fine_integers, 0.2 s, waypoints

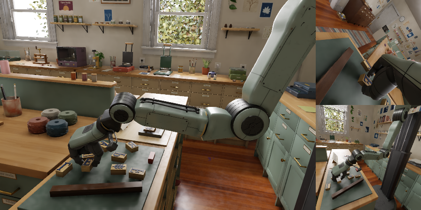R 674 73 902, 10 -28 -96, 98 18 5, 12, tips 20 34 148, 21 76 150, 8 54 76, -14 51 67. Base. Camera 331 595 1305, 20 -93 -31, -97 -22 4
67358,7250,90243,18536,21968,-2146,1160,1956,3400,14828,2118,7559,14991,845,5381,7573,-1385,5148,6738,0,0,0

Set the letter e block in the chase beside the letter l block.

67295,7369,90159,20638,19639,-2858,0,2072,4750,14462,2318,6176,14598,841,5349,7598,-1383,5140,6709,-1,0,2
